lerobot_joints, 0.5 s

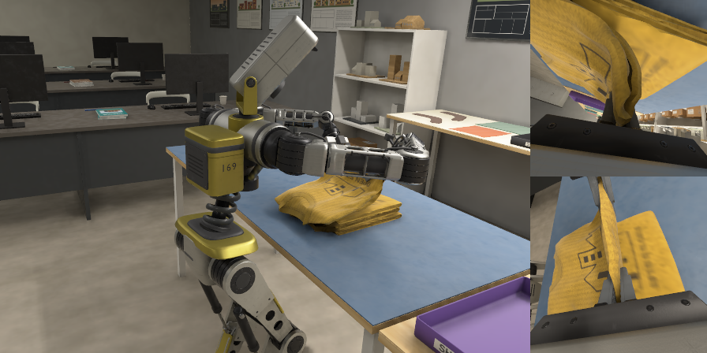R joints 85 41 -88 82 -55 66 -54, 503 -90 150, -7 68 -73, 99 -4 -13, 8. L joints 84 33 -86 76 -56 68 125, 509 47 151, -12 -68 -72, 99 -4 -13, 8. Torso joints 379. Base. Camera -651 -1074 646, 55 77 -32, 82 -57 3
{"right_j1.pos": 84.9, "right_j2.pos": 41.3, "right_j3.pos": -88.1, "right_j4.pos": 81.7, "right_j5.pos": -55.2, "right_j6.pos": 65.6, "right_j7.pos": -53.8, "right_grip.pos": 7, "left_j1.pos": 84.1, "left_j2.pos": 33.1, "left_j3.pos": -86.4, "left_j4.pos": 75.8, "left_j5.pos": -55.7, "left_j6.pos": 67.6, "left_j7.pos": 124.7, "left_grip.pos": 8, "t1.pos": 379.2, "forward.pos": 0.0, "left.pos": 0.0, "turn_left.pos": 0.0}

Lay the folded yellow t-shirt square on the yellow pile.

{"right_j1.pos": 82.3, "right_j2.pos": 37.1, "right_j3.pos": -87.6, "right_j4.pos": 72.9, "right_j5.pos": -54.5, "right_j6.pos": 67.1, "right_j7.pos": -59.0, "right_grip.pos": 5, "left_j1.pos": 82.1, "left_j2.pos": 29.0, "left_j3.pos": -86.4, "left_j4.pos": 67.1, "left_j5.pos": -55.3, "left_j6.pos": 68.9, "left_j7.pos": 119.8, "left_grip.pos": 5, "t1.pos": 379.3, "forward.pos": -0.1, "left.pos": 0.0, "turn_left.pos": 0.0}
